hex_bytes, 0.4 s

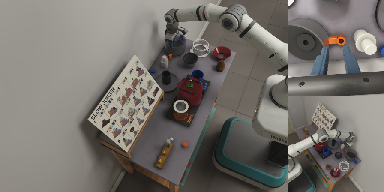R 68 1027 1037, 0 100 0, -48 0 -88, 26. Camera 1177, -10 84 53, 99 12 0

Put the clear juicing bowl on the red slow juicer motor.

72F7028D4800800800C38
